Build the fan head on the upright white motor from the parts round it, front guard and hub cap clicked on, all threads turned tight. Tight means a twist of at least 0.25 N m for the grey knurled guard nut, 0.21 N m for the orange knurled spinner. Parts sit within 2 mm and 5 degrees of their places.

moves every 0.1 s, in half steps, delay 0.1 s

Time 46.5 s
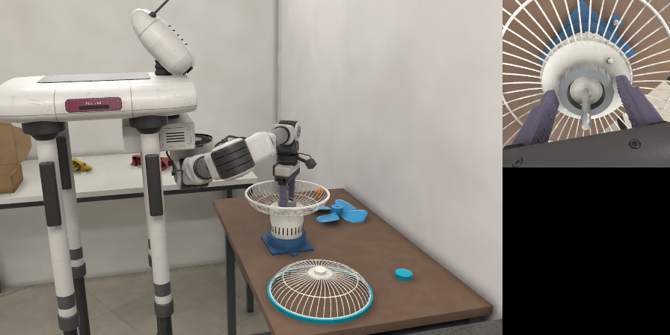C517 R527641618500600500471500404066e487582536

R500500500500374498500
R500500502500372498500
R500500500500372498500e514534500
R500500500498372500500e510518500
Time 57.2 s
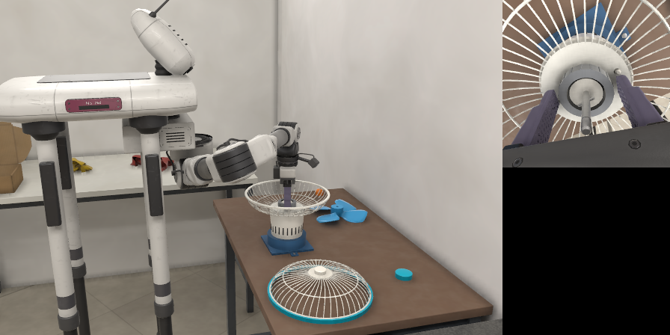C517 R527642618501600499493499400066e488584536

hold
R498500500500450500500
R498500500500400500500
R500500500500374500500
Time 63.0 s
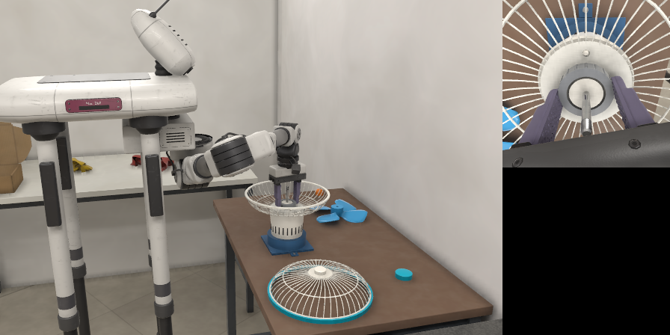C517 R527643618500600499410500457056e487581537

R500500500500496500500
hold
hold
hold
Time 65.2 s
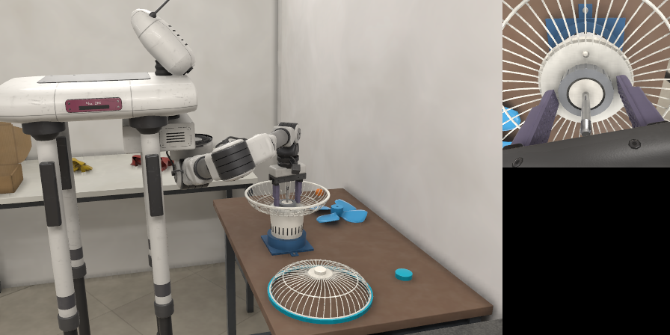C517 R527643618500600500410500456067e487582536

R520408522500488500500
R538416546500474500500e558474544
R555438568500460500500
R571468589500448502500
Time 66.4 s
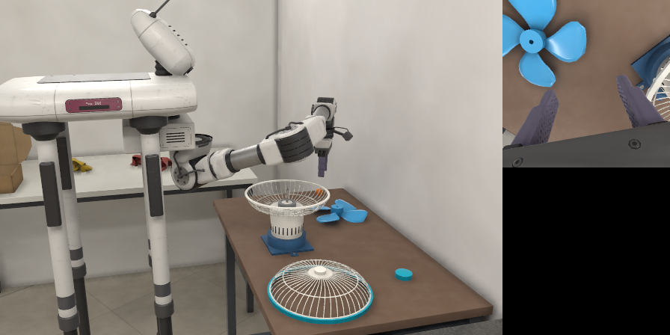C517 R560630659499600499474499403067e530584578

R563596576500440498500
R554604562502446498500
R540606548502458498500
R524590528502474498500
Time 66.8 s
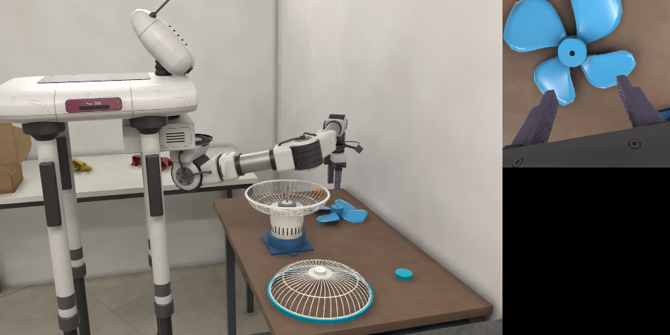C517 R574650677499600499520499402067e539596594

R512566514500488498500
R504536504
hold
hold
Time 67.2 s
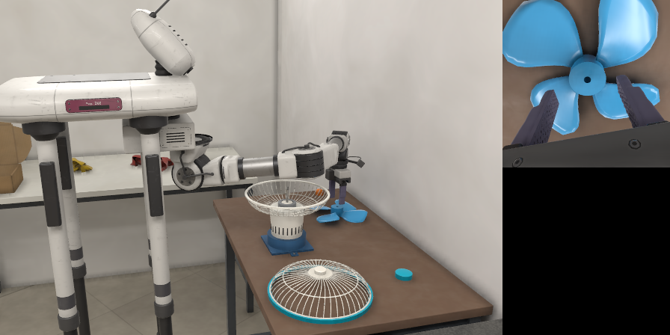C517 R578664681500600499532499405067e541603599

hold
R504516498e500518494
R506534496502502500500e502524496
R506542496e502524498
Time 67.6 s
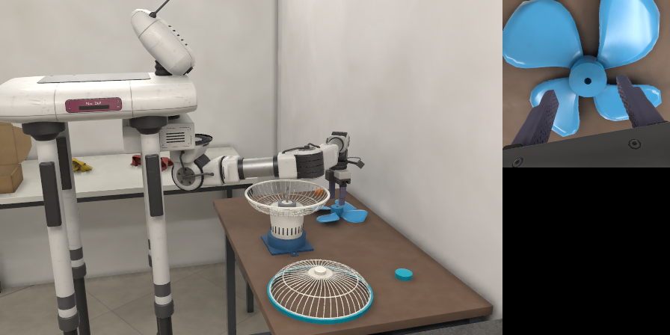C517 R578665681500600499532499405067e541605599

R502534498502502500500e502518500
R500518500
R500508500
hold
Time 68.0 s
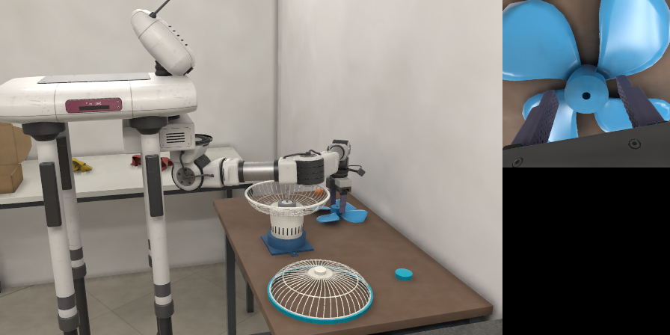C517 R579672681500600500530500405067e541609598

R500500500500500500460
R500500500500500500460
R500500500500500500460
hold
R500500500500500500460
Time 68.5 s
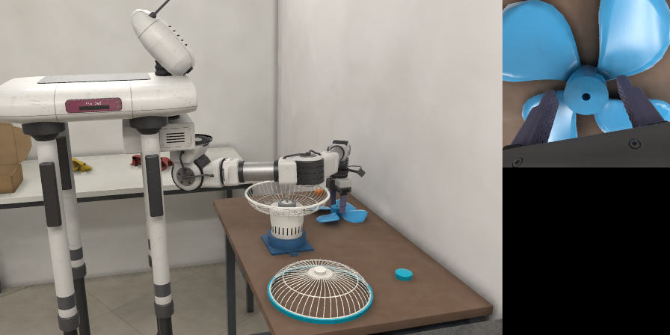C517 R579672681500600501530501405061e541609598

R500500500500500500460
R500500500500500500490
R500500500500500500490
R500500500500500500490
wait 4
R500472500
R500440500500502500500
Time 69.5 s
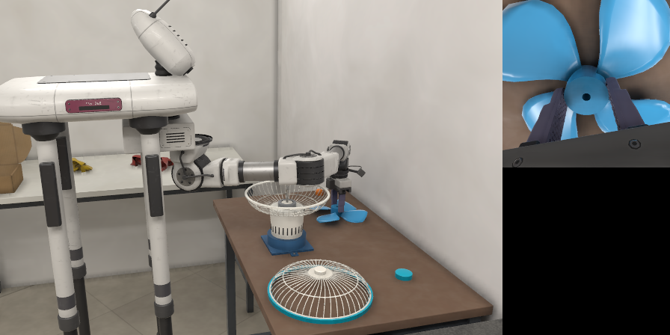C517 R579672681500600501530501405045e541609598

R500402500500506500500
R500380498500512500500
R496368492500516500500
R486368484498518500500
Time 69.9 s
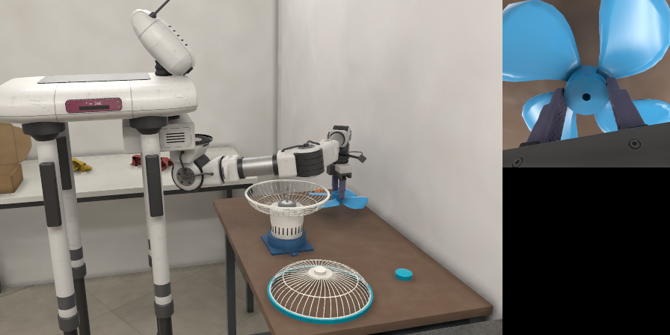C517 R579655681500600501526501404045e540600598

R468376464498518500500
R450390442500520500500
R435408420500520500500
R425424409500520500500e455464406
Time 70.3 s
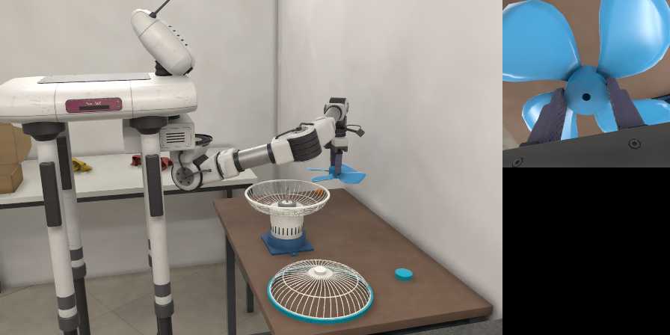C517 R573630674501600500513500401045e535586592

R419440403500520502500
R415454399500520502500
R413464395500520502500
R411472393500520502500
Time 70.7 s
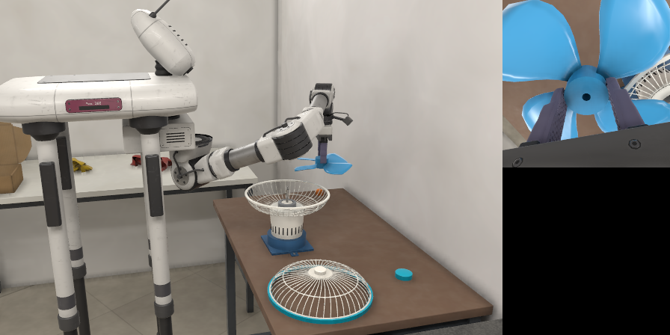C517 R559618657501600501501500400045e525580572

R409484391500520502500
R409494391500518502500
R413510395500516502500e407528405
R421522405500514500500e413542417
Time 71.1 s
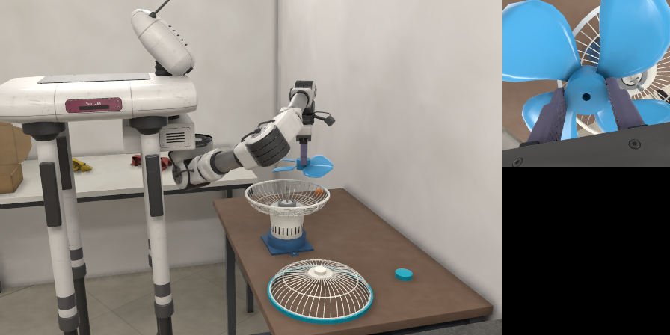C517 R541613635501600500487501401045e507579550

R444534434e432538440
R468538462e448516464
R486526484500500502500e472502486
Re488498496
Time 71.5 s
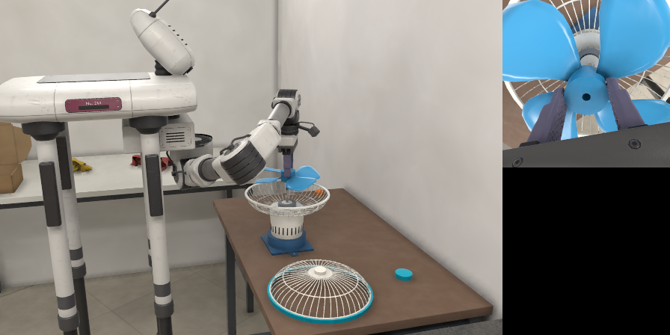C517 R527619618502600500480501402045e492585538

hold
hold
R502504502500500502500
R504508502
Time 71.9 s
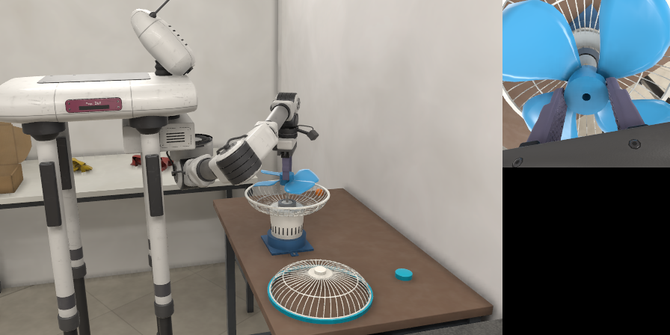C517 R526620618501600500479500402045e491585537

R504512502
R502518500
R500528500
R500538500
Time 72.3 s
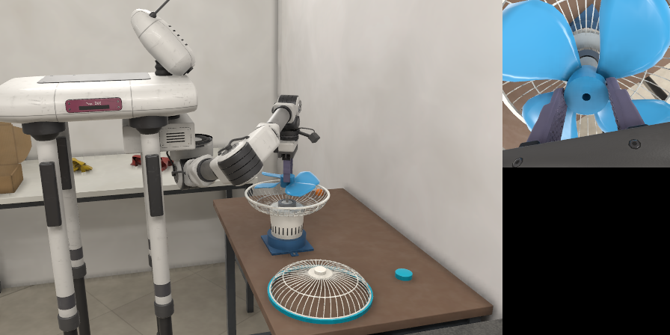C517 R527622618500600500479500402045e491586537

R500540500
R500538500
R500530500
R500520500
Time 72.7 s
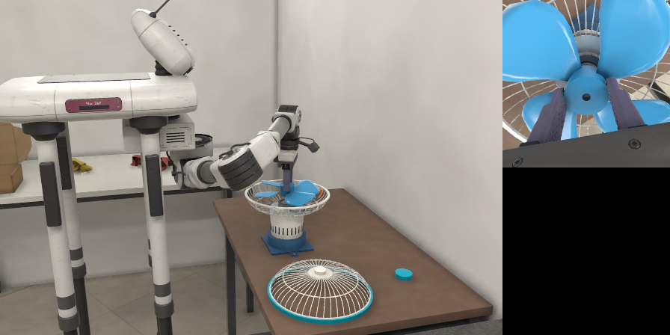C517 R527630618500600500479500402045e492589536

R500510500
hold
hold
R500500500
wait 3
R500500500500500500514
hold
hold
R500502500
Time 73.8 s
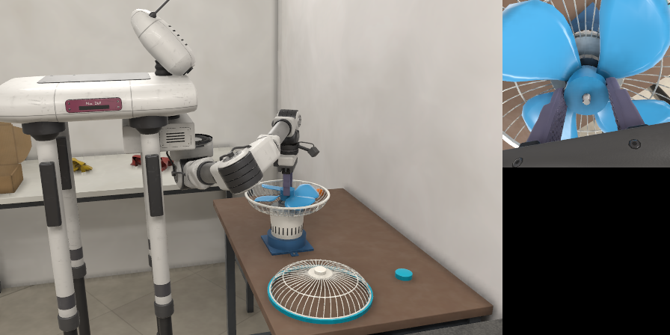C517 R527633618500600500479500402045e492590535

hold
hold
hold
hold
R500478502500500500493
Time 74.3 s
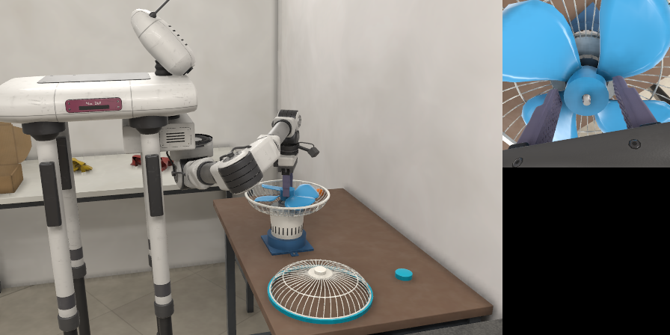C517 R527633618500600500479500402059e492590535

R502456508
R512448532500496500500
R522458560500492500500
R535476592500480500500
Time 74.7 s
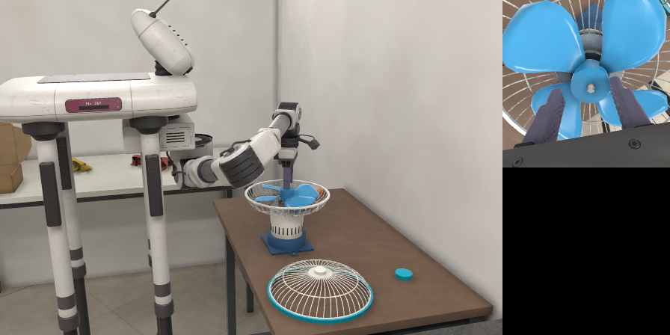C517 R528626620500600500480500402052e494586538

R541494612500470500500
R545508624500462500500
R545518628500458500500
R547526628502456500500e593512613
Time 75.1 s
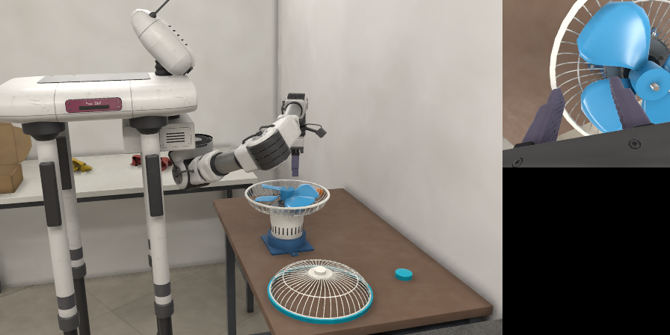C517 R535624642500600500499500400052e512580555

R547532626502456500500e583522613
R545538624502456498500e573528615
R545540624500456498500
R545542622500456498500
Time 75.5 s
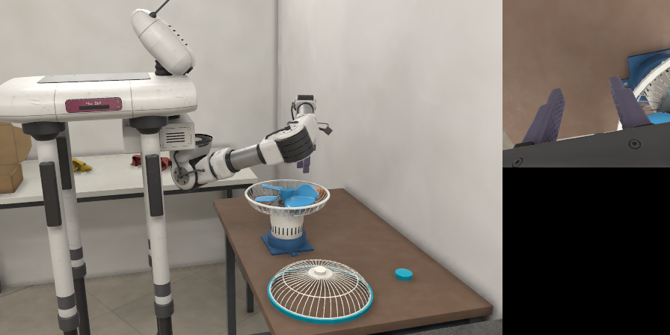C517 R543628664499600500525500403052e530583578

R545546622502456498500
R545548620502456498500
R545552620502456498500
R545554618500456498500
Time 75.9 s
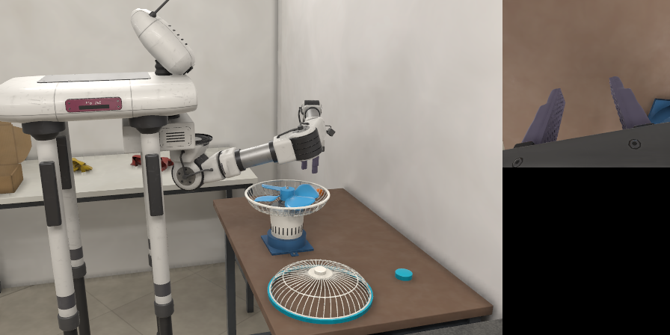C517 R553638692499600500557500418052e539589603

R543558618500456498500
R543560616502456498500
R543564614502458498500
R541568606500464498500
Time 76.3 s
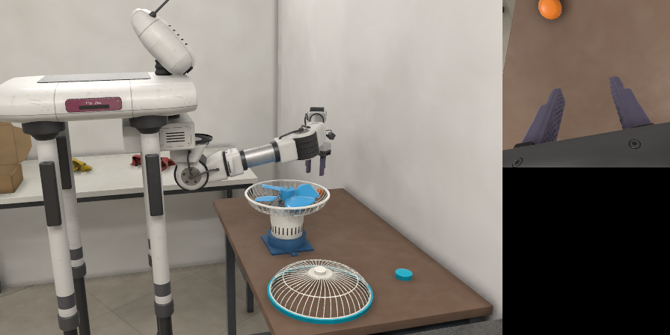C517 R562649717500600500579500439052e540597629

R537570594500474498500
R528564566502484498500
R518552538
R510530516
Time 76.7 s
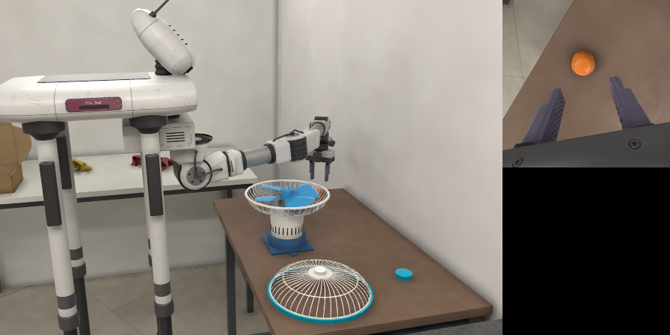C517 R568662736499600500589500455052e533606652

hold
R500502500500500500500
hold
hold
R498516498
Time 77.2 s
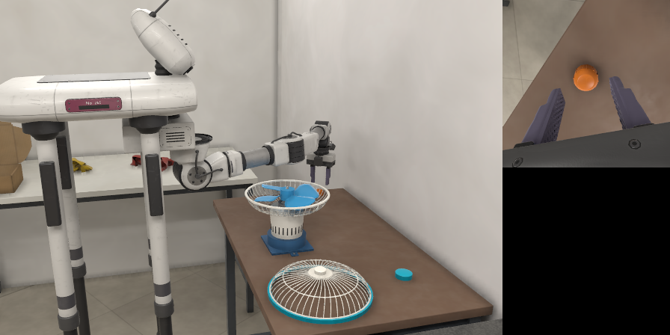C517 R569665738500600500590500456052e532608655

R498530498
R498544498
R500544500
R500538500
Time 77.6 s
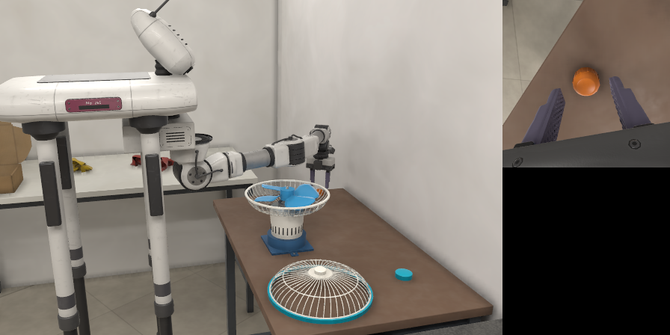C517 R569671738500600500590500456052e533610654

R500528500
R500516500
hold
hold
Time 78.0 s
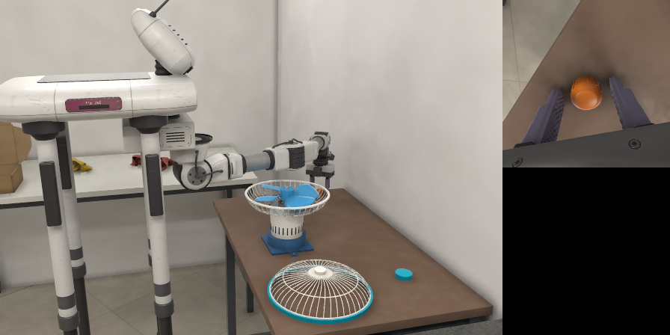C517 R569677738500600500590500456052e533613654

R500500500500500498460
R500500500500500498460
R500500500500500500460
hold
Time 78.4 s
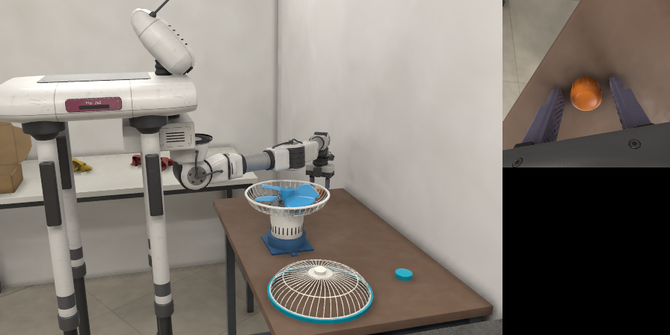C517 R569677738501600500590500456052e533613654

R498500500500500500460
R498500500500500500465
R500500500
hold
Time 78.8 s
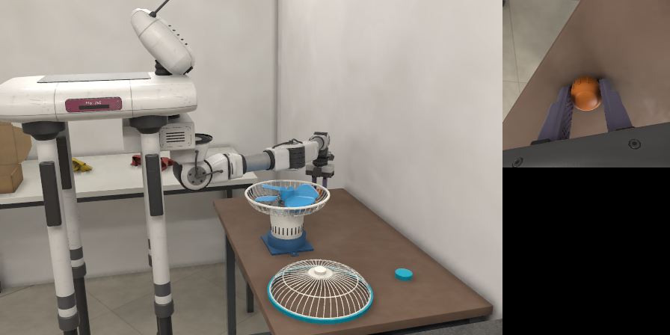C517 R569677737500600500590500456030e533613654

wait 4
R498478492500498500500
R492452480500494500500
R482428452500478500500
R473420426500460500500
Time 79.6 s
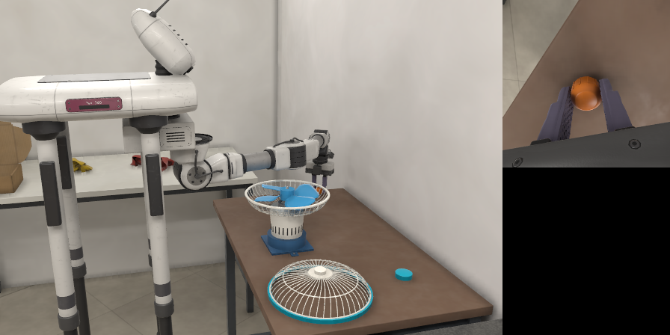C517 R568673736500600500591500458030e534611651

R467420404498438502500
R463424396498420502500
R461430390498410502500
R459434388500408502500e509476382
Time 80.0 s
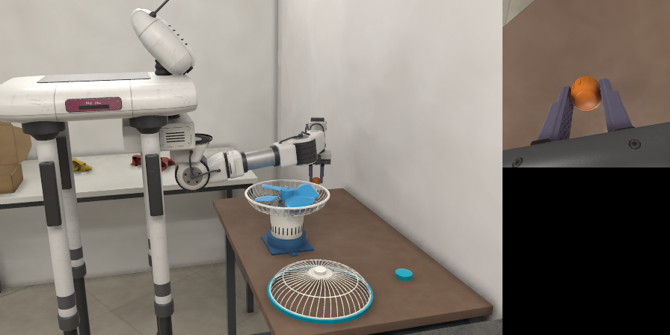C517 R563659721501600500599499488030e540601630

R459436386498408502500e501484384
R459440386498408502500
R457442384498408502500
R459444382498408502500e475472386
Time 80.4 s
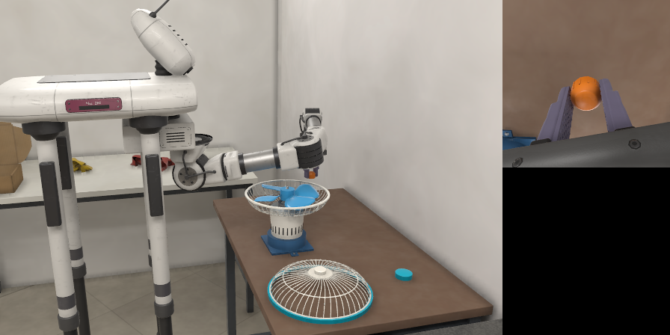C517 R554644695501600500582499557030e541597606

R459446382498408502500e465464386
R457448382500408502500e459474390
R457450382500408502500e449474390
R457454380498408502500e437468390
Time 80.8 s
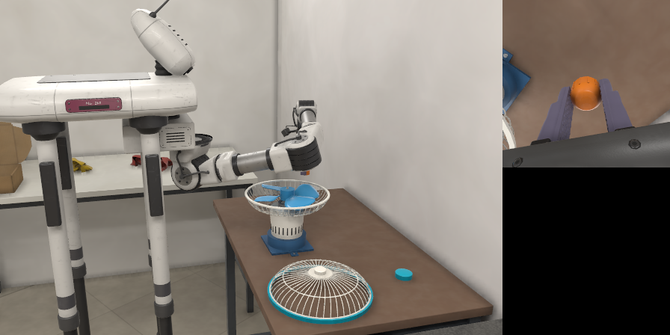C517 R545633672501600500532499595030e534592583

R457456378498408502500e429476389
R455460378500408502500e417480391
R455466376500410502500e403482391
R455472376498416500500e403498401
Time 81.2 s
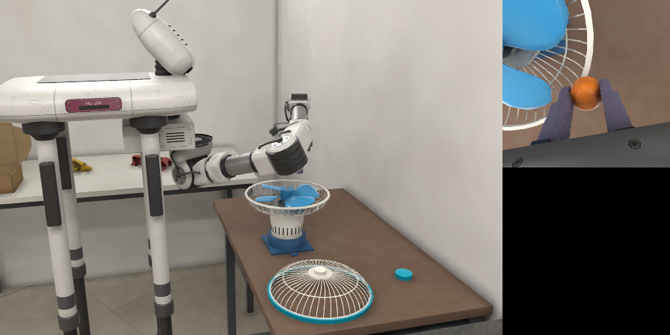C517 R537624647500600500469500595030e520587560

R459484384498434500500e399506409
R465498398500454502500e409522423
R475514428500474502500e436530448
R484524460500488502500
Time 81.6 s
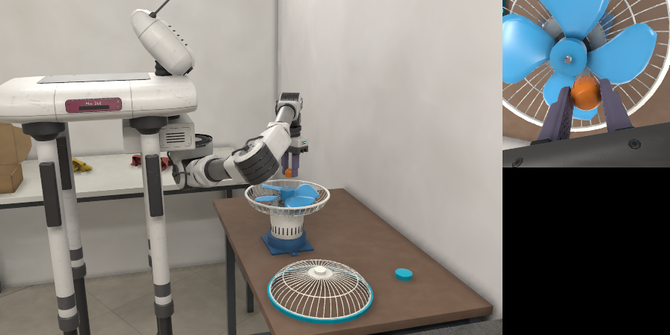C517 R528621623501600500429501570030e500588541

R494520484
hold
hold
R502500500
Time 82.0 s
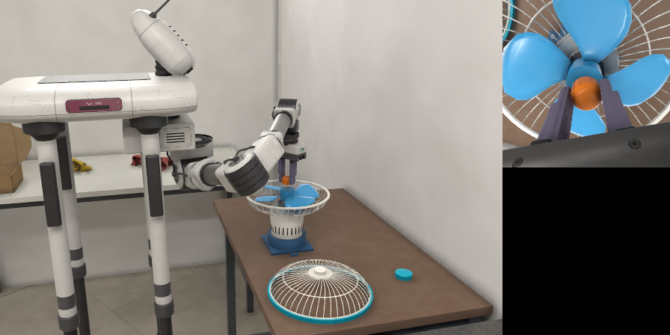C517 R526625618500600500425500567030e495592537

hold
R502504500
R502508498500500498500
R502512498
R500514498
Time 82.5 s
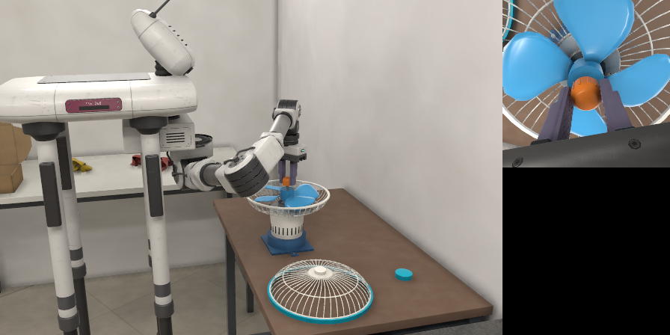C517 R527626618501600500425501567030e495593537

R500512500
R500508500
R500506500
hold
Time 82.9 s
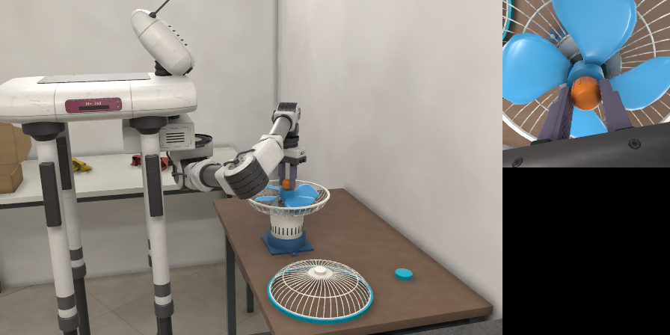C517 R527627618500600500425500567030e495594536

hold
R502502500500550500500
R502502500500598500500e466442498
R502502500500626500500
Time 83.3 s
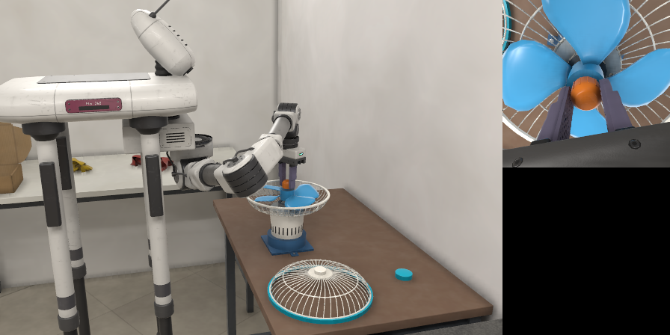C517 R527628618500600500433500574030e494593536

R502502500500628500500
R502502500500630500500e468450504
R502502500500630498500e478468504
R502502498500628498500e490488502
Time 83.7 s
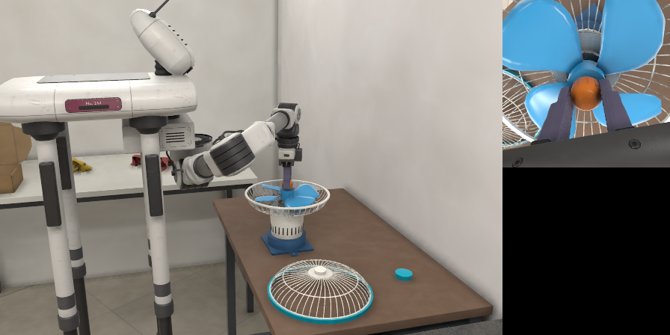C517 R527628618500600499526500597030e487580537

R502502498500628500500e498498500
R502502498500630500500e500502498
R502502500500630498500e502504498
R502502498500628498500e496496500
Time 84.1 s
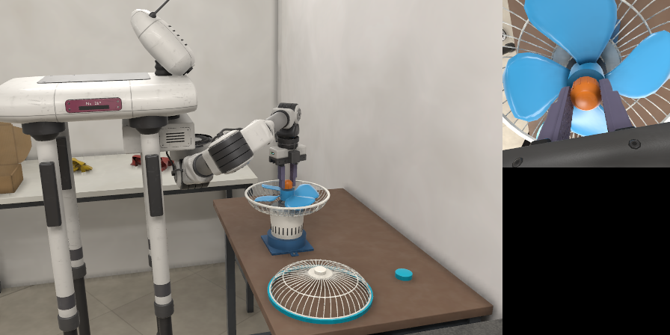C517 R527628618500600499586500550030e486578537

R502502498500628498500e496496500
R502502498500630498500e500502498
R502502498500630498500e500504498
R502502498500628498500e500502500
